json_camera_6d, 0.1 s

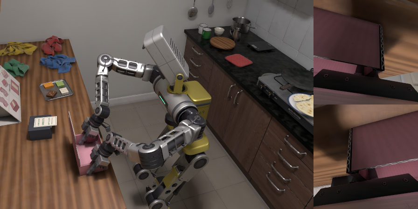R -403 192 1540, -60 74 29, 38 59 -72, 14. L -324 316 1389, -61 74 29, 37 59 -72, 9. Base. Camera 1141, 8 -79 -60
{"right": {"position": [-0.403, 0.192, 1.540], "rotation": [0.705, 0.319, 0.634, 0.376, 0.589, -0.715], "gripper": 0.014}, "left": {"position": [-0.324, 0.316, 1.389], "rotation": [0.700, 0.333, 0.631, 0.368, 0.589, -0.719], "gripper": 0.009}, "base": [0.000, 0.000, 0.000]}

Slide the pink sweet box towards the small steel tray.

{"right": {"position": [-0.418, 0.170, 1.566], "rotation": [0.697, 0.328, 0.637, 0.380, 0.585, -0.717], "gripper": 0.014}, "left": {"position": [-0.335, 0.294, 1.416], "rotation": [0.698, 0.329, 0.636, 0.376, 0.588, -0.716], "gripper": 0.000}, "base": [0.000, 0.000, 0.000]}
